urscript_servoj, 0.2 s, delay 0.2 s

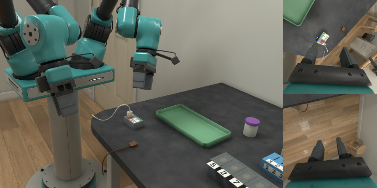R joints -1 36 97 -34 29 123, 724 -298 173, 38 6 -92, 92 -16 37, 38. L joints -23 42 105 -19 20 65, 651 5 144, 27 -32 -91, 41 -81 41, 64. Camera 1279 -539 478, -69 60 -40, 64 77 4
servoj([-0.0195, 0.6220, 1.6972, -0.5962, 0.5002, 2.1516]) # right
rq_move(153) # right
servoj([-0.3977, 0.7276, 1.8243, -0.3343, 0.3548, 1.1419]) # left
rq_move(81) # left

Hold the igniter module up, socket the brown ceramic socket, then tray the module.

servoj([-0.0188, 0.6235, 1.7029, -0.6217, 0.4969, 2.1476]) # right
servoj([-0.4388, 0.8437, 1.7700, -0.6453, 0.4883, 1.1171]) # left
